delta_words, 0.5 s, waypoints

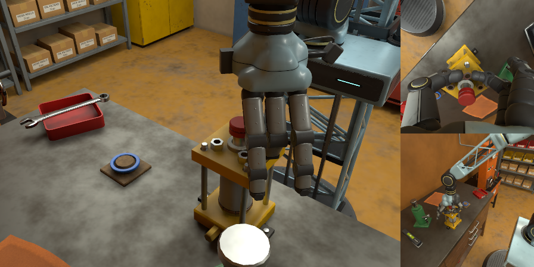R 93 340 447, 2 100 -7, 12 -8 -99, 15, tips 0 -20 156, 30 95 176, 0 18 160, -30 95 176. Base. Camera 1398, 0 58 81, 100 0 0

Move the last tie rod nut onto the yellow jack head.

R down 1 away 1 tipaway 0 open 18t500488503i500525484m500507499r500527483 B500500500
